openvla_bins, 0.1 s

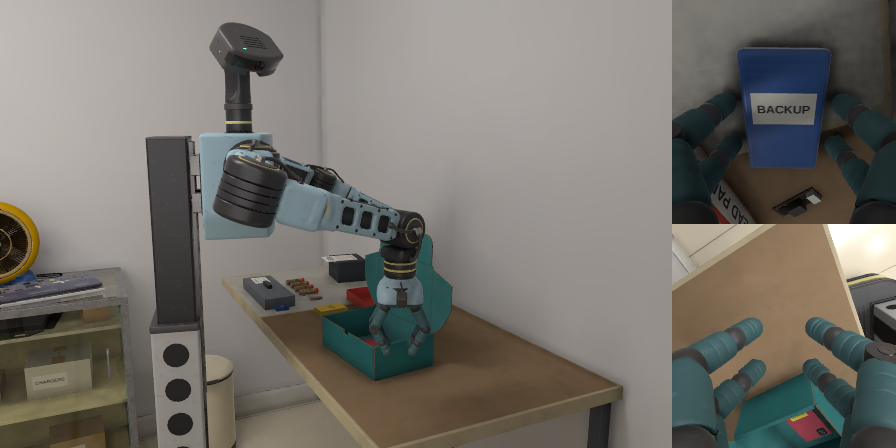R 118 225 1032, 1 98 18, -100 0 6, 30, tips 19 -23 131, 19 23 131, -19 23 131, -19 -23 131. L 220 216 1811, 1 98 17, 100 -2 7, 68, tips 19 42 131, 19 -42 131, -19 -42 131, -19 42 131. Base. Camera 541, -1 -98 -17

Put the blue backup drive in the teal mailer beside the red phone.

128 128 128 128 128 128 68 128 128 128 128 128 128 128 128 128 128 128 128 128 128 128 128 128 128 133 128 128 128 128 128 128 128 128 128 128 128 128 128 128 128
